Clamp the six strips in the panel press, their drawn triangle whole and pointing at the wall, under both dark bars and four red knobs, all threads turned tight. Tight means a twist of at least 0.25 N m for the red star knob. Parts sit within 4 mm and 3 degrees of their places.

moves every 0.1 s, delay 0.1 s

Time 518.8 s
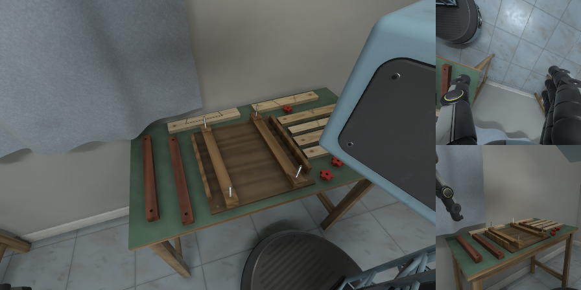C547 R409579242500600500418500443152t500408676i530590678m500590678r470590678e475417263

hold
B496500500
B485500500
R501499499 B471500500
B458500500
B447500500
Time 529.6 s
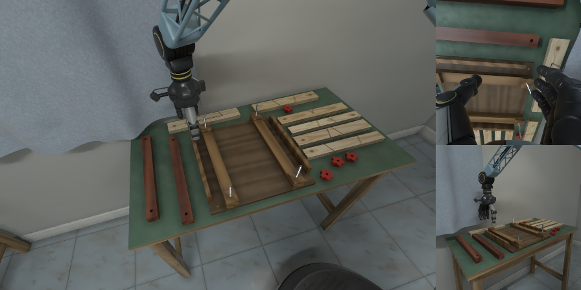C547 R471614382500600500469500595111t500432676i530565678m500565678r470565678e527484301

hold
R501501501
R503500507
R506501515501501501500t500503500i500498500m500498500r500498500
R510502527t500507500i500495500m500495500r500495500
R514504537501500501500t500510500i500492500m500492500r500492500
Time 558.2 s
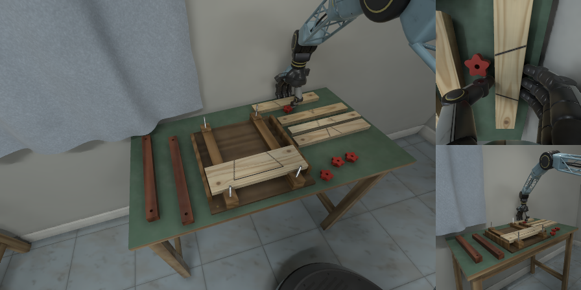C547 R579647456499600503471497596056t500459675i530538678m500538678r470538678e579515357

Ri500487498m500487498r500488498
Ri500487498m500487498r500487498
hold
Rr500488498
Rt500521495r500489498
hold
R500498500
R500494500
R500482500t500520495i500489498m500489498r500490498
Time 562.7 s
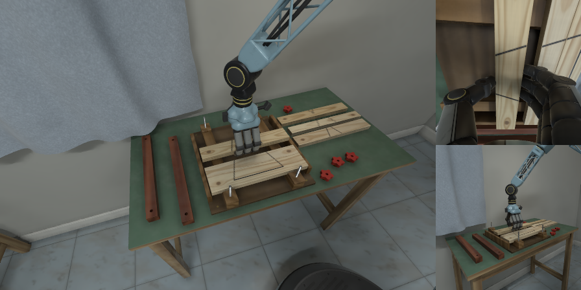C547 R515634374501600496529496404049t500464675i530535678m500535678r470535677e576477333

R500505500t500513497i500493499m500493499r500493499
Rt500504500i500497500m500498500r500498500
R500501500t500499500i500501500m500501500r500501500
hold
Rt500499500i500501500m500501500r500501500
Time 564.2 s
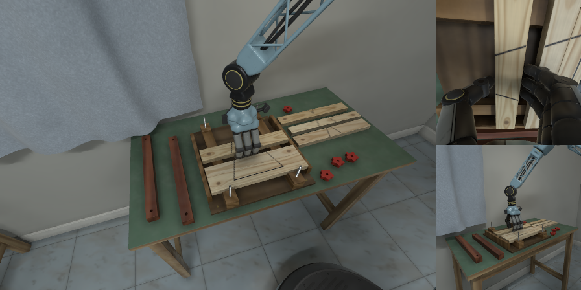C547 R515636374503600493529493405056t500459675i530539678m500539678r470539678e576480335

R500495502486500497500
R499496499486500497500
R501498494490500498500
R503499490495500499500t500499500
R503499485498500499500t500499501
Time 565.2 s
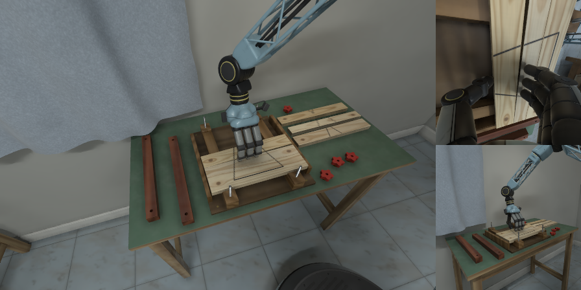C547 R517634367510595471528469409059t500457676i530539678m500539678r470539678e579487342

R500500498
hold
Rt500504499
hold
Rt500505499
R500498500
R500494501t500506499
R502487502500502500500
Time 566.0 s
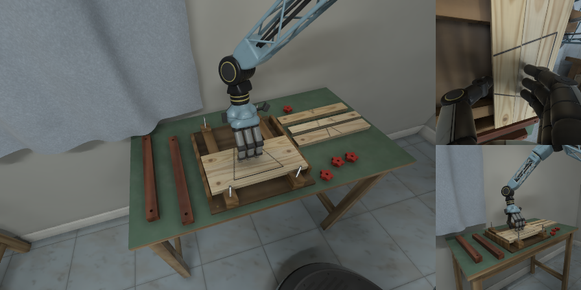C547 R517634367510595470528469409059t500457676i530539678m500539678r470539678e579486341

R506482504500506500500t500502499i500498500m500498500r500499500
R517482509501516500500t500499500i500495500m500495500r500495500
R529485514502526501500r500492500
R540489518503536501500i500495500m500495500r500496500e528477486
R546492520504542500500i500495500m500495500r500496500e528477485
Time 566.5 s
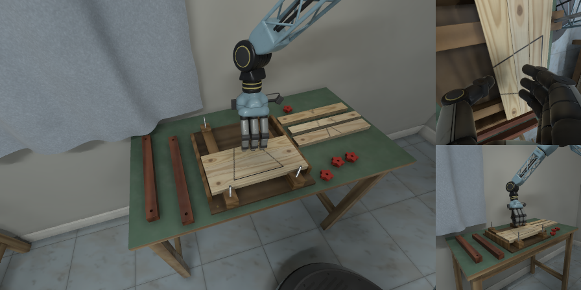C547 R525626372501596471501471404054t500458676i530535678m500535678r470534678e586480338

R548495521504544499500i500495500m500495500r500496500e526479485
R548496521503544498500t500503500i500499500m500499500r500499500
R548498521503544498500t500511498i500496499m500496499r500496499
R547500521503544497500t500503500i500498500m500499500r500499500
R548502521503544497500t500504500
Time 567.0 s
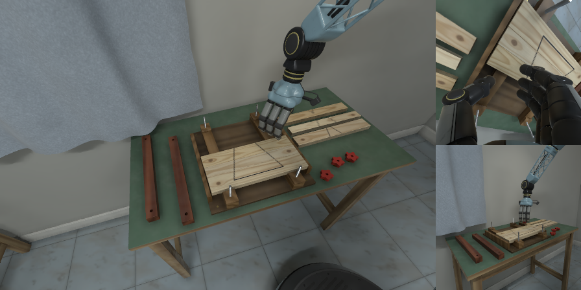C547 R549624384484598484430478432044t500463675i530530678m500530678r470530677e599469331

R547503521502544496500t500503501r500500501
R547504520501544496500
R546503521501544496500t500504500
R546504520500544495500t500504499i500498499m500497499r500497499
R545505520499543495500t500511497i500494498m500493498r500493498e484503502
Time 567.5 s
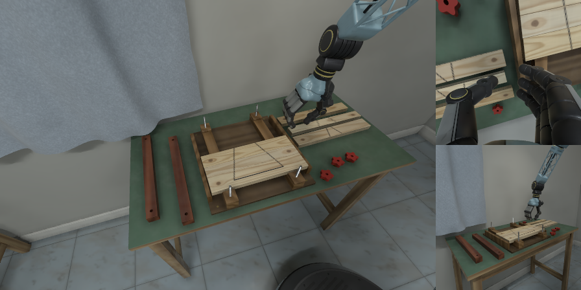C547 R573625397485599500401485505040t500467676i530529678m500530678r470530678e602466328

R544508521499543496500t500500501i500500501m500501500r500499500e483508506
R545509522499543496500t500504499i500499500m500499500r500499500
R545510522498543496500t500497501i500503501m500503501r500504501
R543511521497542496500t500498501i500502500
R539512519497538497500
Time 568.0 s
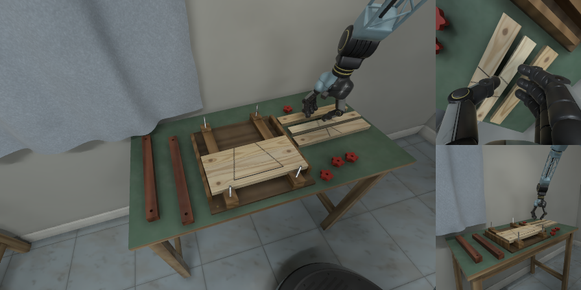C547 R597630410494600505434492575034t500471675i530527678m500528677r470528678e595471332

R534512516498532498500
R523511510499522499500
R512508506500512499500
R504504502500504499500
hold
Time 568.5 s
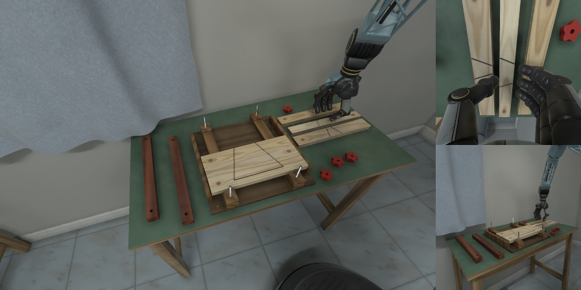C547 R609635416499600504471496596037t500469676i530529678m500529678r470529678e591479339

hold
hold
R500504500
R500509499t500499500i500501500m500501500
R500514499
R500516500
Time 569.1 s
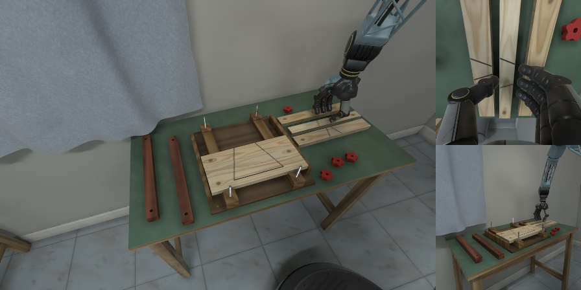C547 R609637416499600503471496596037t500469676i530529678m500529678r470529678e591481340

R500515500
R500512499t500498500i500502500m500502500r500502500
R500507499t500497500i500503500m500504500r500504500
R500506498t500496500i500502500m500502500r500502500
R500506498t500491501i500504500m500504500r500504500
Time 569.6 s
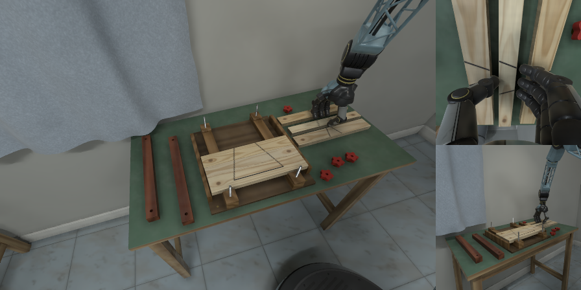C547 R610643416499600503471497596038t500470675i530531678m500531678r470531678e591484343

R500507498t500492501i500501500m500501500r500501500
R500507499t500488501i500503500m500503500r500503500
R501505499t500491501
R500505499i500503500r500503500
R500505500m500503501
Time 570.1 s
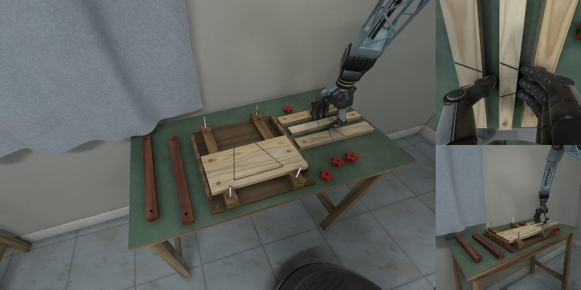C547 R610646416499600504471496596050t500461676i530533678m500534678r470533678e592485344

Ri500503501r500503501
Rt500503500i500497500m500497500r500497500
Rt500507500i500493500m500493500r500492500
Rt500511500i500490500m500494500r500490500
Rt500512500i500495500m500495500r500495500
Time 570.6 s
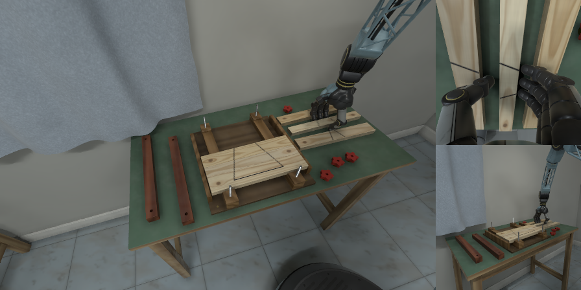C547 R610646415499600503471497596051t500459676i530532678m500533678r470532678e592486344

Rt500512500i500495500m500495500r500501500
Rt500501499i500500499m500499500r500499500
Rt500507498i500496499m500496499r500495499
Rt500515494i500491497m500492497r500490497
Rt500520493i500489497m500490497r500489497
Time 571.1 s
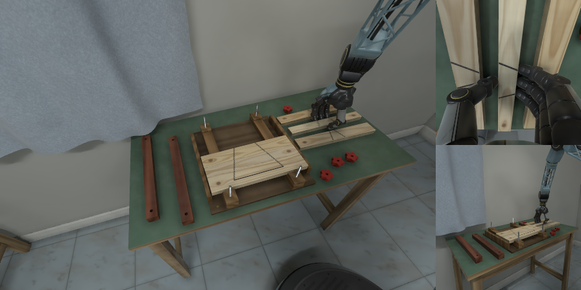C547 R610646415499600503471497596037t500467676i530527677m500527678r470527678e591486344

Rr500490497
Rt500521493i500488497m500488497r500488497
hold
Ri500488497r500488497
R500498500m500489497
R500494500
R497483499e493490492
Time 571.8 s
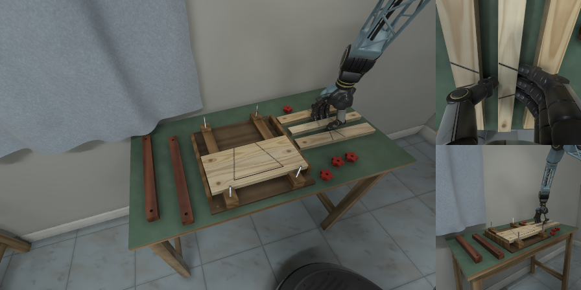C547 R610646416499600503471497596032t500469675i530525677m500525677r470524678e592486344

R492471498
R481461496t500520494
R473455493
R462457490
R454466488
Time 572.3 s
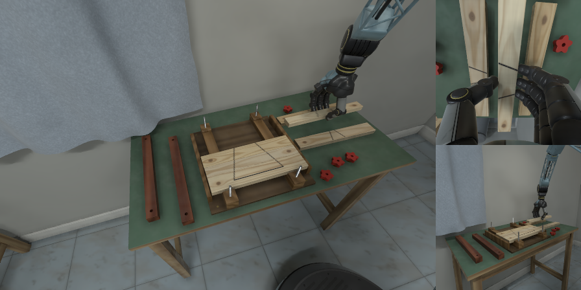C547 R601629413499600504471496596032t500469675i530525677m500525677r470524678e586476335

R447479487t500519494i500490497m500491497r500490497
R442489486
R439496485
R437499485t500518494e465499484
R437500484e465501484
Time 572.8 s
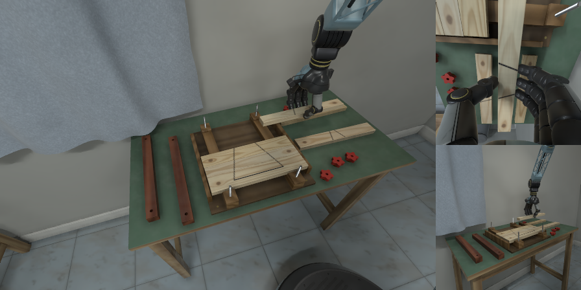C547 R572621404499600504471496596033t500469675i530525677m500525677r470524678e572468322

R438500484
R440501484
R443503485
R445506486
R449508487
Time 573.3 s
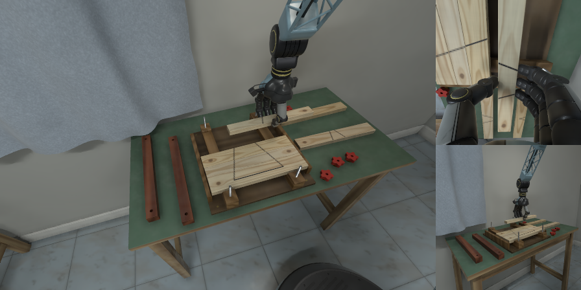C547 R541622394499600504471496596033t500469675i530525677m500525677r470524678e556469313

R452510488
R454511488
R460512490e477512494
R471515492e481513497
R483515496500500501500e488511501
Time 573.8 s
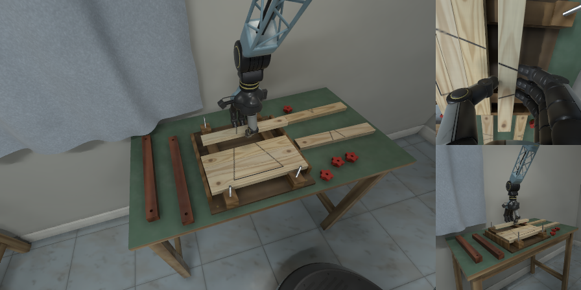C547 R518628387500600503471497596033t500469675i530525677m500525677r470524678e543475308

R493512498e495507504
R499507499e499503504
Re500501502
hold
hold
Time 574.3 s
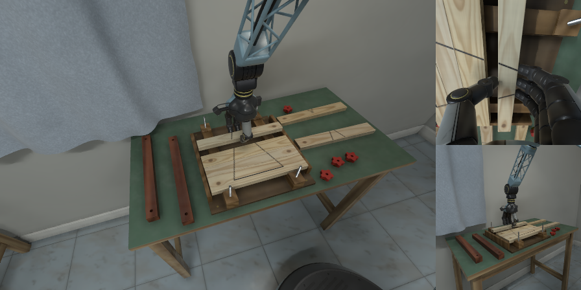C547 R515632386499600503471496596033t500469675i530525677m500525677r470524678e539478309

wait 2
R500501501
R500504502500499500500
R500507501
R500509501
R500507500
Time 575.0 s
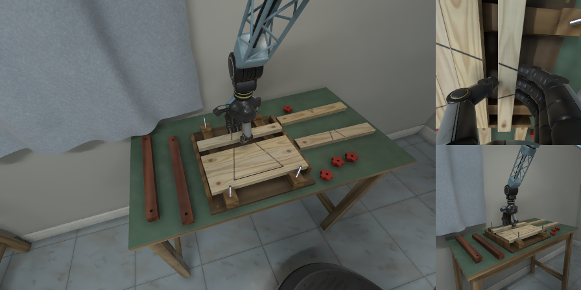C547 R515635387499600503470496595033t500469675i530525677m500525677r470524678e539479310

R500505500t500513496i500492498m500493498r500492497
R500502500t500505499i500497499m500498499r500497499
Rt500499500i500501500m500501500r500501500
hold
Ri500501500m500501500r500501500
Rt500499500i500501500m500501500r500501500
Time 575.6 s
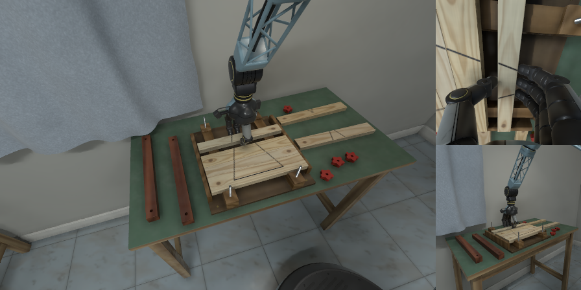C547 R515636387499600503470496595037t500466675i530527678m500526678r470526678e539481311

Ri500502500m500502500r500502500
R499499500497500499500t500499500
R499499501494500498500i500501500m500501500
R499498503489500497500i500501500m500502500r500501500
R500497504485500496500i500503500m500503500r500503500
R500496504483500496500r500503500
R500497502483500496500r500503500
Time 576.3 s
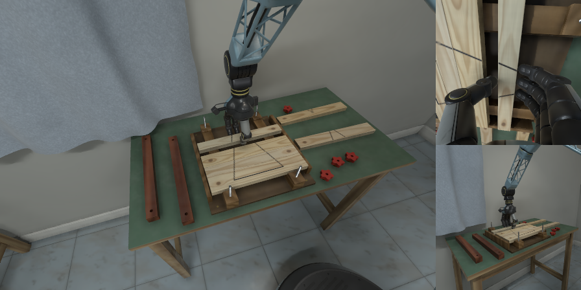C547 R514635387503599489470511595040t500466675i530529678m500529678r470528678e537486315

R501497497487500497500
R503498492491500498500t500501500i500501500m500501500
R503499486
R504500484
R503499485
